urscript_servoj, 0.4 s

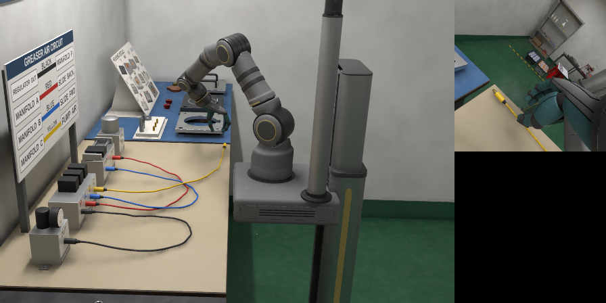R joints 29 29 -23 99 -21 76 137, 237 -339 912, -1 -6 -100, -100 -4 1, 26, tips 12 20 104, 20 58 105, 6 59 106. Torso joints 518. Base. Camera 195 1597 1558, 0 -94 -35, -100 -1 3
servoj([0.5022, 0.5132, -0.3990, 1.7275, -0.3674, 1.3260, 2.3912])
rq_move(173)
set_thumb([0.012, 0.020, 0.104])
set_index([0.020, 0.058, 0.105])
set_middle([0.006, 0.059, 0.106])
set_torso([0.518])
set_base([0.000, 0.000, 0.0000])

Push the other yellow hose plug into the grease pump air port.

servoj([0.6083, 0.6243, -0.4371, 1.5798, -0.3250, 1.3593, 2.3354])
rq_move(172)
set_thumb([0.013, 0.020, 0.104])
set_index([0.020, 0.059, 0.106])
set_base([0.000, 0.000, 0.0001])
